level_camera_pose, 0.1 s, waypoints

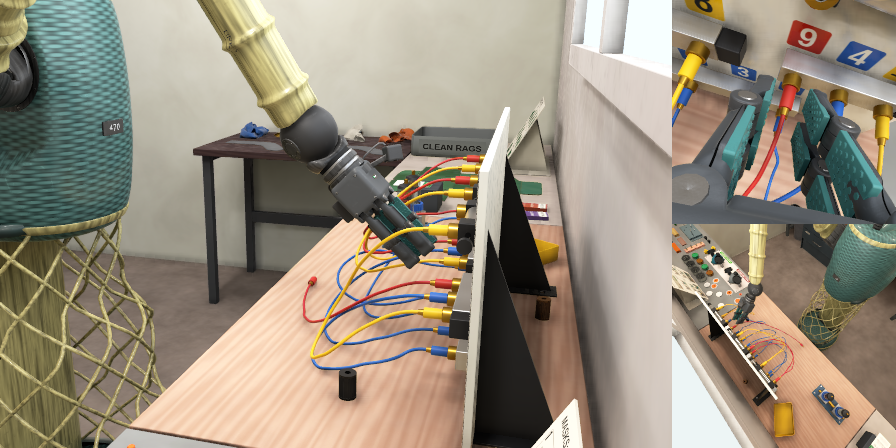R 121 308 980, 70 70 -16, -23 1 -97, 26. Camera 527, 0 27 96, 100 0 0
R530577495570570484477501403026

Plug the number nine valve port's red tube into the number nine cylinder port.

R515570502572570498496500400026
